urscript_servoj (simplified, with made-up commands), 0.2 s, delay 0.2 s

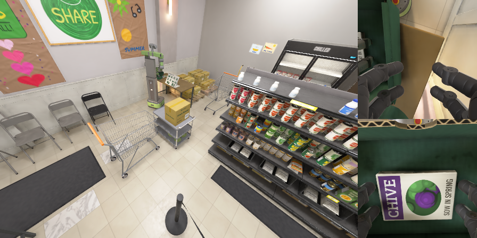R joints -46 -10 47 47 31 -101 -5, 356 92 22, 0 0 -100, 13 99 0, 110, tips 19 -64 147, 18 62 147, -18 62 147, -18 -63 147. L joints 10 -32 56 75 42 -122 -65, 397 252 98, 0 0 -100, 12 99 0, 37, tips 18 27 146, 18 -27 146, -18 -26 146, -18 27 146. Torso joints 814. Base. Camera -2824 -1781 1438, 72 25 -64, 36 -93 5
right: servoj([-0.8108, -0.1791, 0.8192, 0.8252, 0.5434, -1.7652, -0.0828])
right: rq_move(33)
right: set_thumb([0.019, -0.064, 0.147])
right: set_index([0.018, 0.062, 0.147])
right: set_middle([-0.018, 0.062, 0.147])
right: set_ring([-0.018, -0.063, 0.147])
left: servoj([0.1709, -0.5599, 0.9820, 1.3017, 0.7380, -2.1317, -1.1293])
left: rq_move(179)
left: set_thumb([0.018, 0.027, 0.146])
left: set_index([0.018, -0.027, 0.146])
left: set_middle([-0.018, -0.026, 0.146])
left: set_ring([-0.018, 0.027, 0.146])
set_torso([0.814])
set_base([0.000, 0.000, 0.0000])

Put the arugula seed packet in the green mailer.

right: servoj([-0.8116, -0.2002, 0.8455, 0.8668, 0.5727, -1.8286, -0.0528])
right: rq_move(27)
right: set_index([0.018, 0.064, 0.147])
right: set_middle([-0.018, 0.064, 0.146])
right: set_ring([-0.018, -0.064, 0.147])
left: servoj([0.1708, -0.5617, 0.9849, 1.3030, 0.7399, -2.1350, -1.1273])
left: set_index([0.018, -0.026, 0.146])
left: set_ring([-0.018, 0.026, 0.147])
set_torso([0.813])
